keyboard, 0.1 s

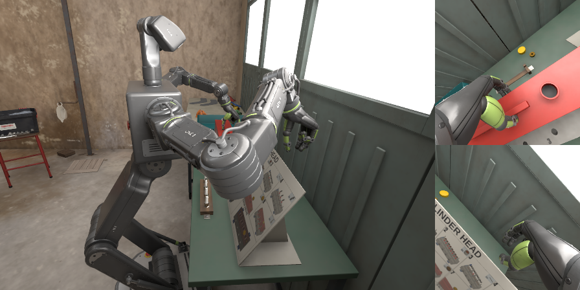R 249 268 613, 0 100 0, 94 1 33, 25, tips 15 27 124, 24 67 126, 6 67 125, -10 40 66, -21 39 60. L 81 411 1164, -23 97 -4, -97 -23 -9, 50, tips 15 -13 125, 24 -78 125, 6 -78 126, -10 -43 56, -22 -42 51. Base. Camera 1403, 1 40 92, 100 -3 0

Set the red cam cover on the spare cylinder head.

L> z7 thumb 0 3 0 index 0 -3 0 middle 0 -3 0
